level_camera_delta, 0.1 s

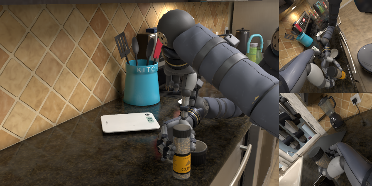R 105 357 682, 14 24 -96, -99 0 -14, 35, tips 16 20 124, 21 69 125, 4 71 125, -13 70 121, -28 87 110. L 113 245 676, 1 100 2, -25 2 -97, 74, tips 15 -2 124, 24 -91 126, 6 -91 125, -10 -40 66, -21 -39 59. Camera 1395, 0 30 96, 100 0 0

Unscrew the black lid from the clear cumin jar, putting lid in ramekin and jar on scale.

R507504495500500500485t501543482i499475491m500485495r500494498l500500500 L501512501498504501501t500500500i500500500m500501500r500500500l500500500
